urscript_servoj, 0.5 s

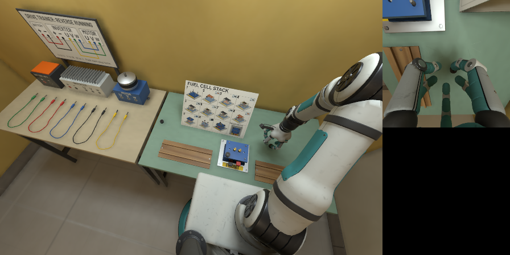R joints 18 37 116 1 27 36, 496 -143 109, -1 1 -100, 57 -82 -1, 42, tips 0 -29 147, 28 -9 147, 17 23 146, -17 23 146, -27 -9 146. Torso joints 838. Base. Camera 8 203 909, 50 13 -86, 25 -97 0
servoj([0.3225, 0.6449, 2.0303, 0.0184, 0.4739, 0.6289])
rq_move(188)
set_thumb([0.000, -0.029, 0.147])
set_index([0.028, -0.009, 0.147])
set_middle([0.017, 0.023, 0.146])
set_ring([-0.017, 0.023, 0.146])
set_little([-0.027, -0.009, 0.146])
set_torso([0.838])
set_base([0.000, 0.000, 0.0000])

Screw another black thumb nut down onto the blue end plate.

servoj([0.3835, 0.8286, 1.8748, 0.0046, 0.4348, 0.0981])
set_middle([0.016, 0.023, 0.146])
set_little([-0.028, -0.009, 0.146])
set_base([0.000, 0.000, -0.0001])
